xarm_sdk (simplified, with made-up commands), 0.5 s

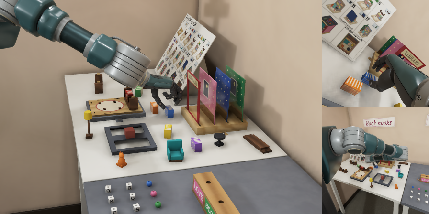R 564 -240 850, 30 -16 -94, 83 -44 34, 35, tips 15 22 125, 24 71 125, 6 71 125, -10 40 66, -22 39 60. Base. Camera -440 -1279 1462, 62 67 -40, 74 -68 1
arm.set_servo_cartesian([563.7, -239.9, 849.7, 160.3, 0.2, 62.3])
arm.set_gripper_position(307)
arm.move_thumb(14.7, 21.8, 124.7)
arm.move_index(23.8, 71.5, 125.3)
arm.move_middle(5.9, 71.4, 125.3)
arm.move_ring(-9.8, 39.9, 65.9)
arm.move_little(-21.7, 39.4, 59.6)
base.move(0.0, 0.0, 0.0)

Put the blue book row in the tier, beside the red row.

arm.set_servo_cartesian([562.9, -238.8, 826.2, 160.3, 0.1, 62.3])
arm.set_gripper_position(308)
arm.move_thumb(14.8, 21.8, 124.7)
arm.move_ring(-9.9, 39.9, 65.8)
arm.move_little(-21.5, 39.4, 59.7)
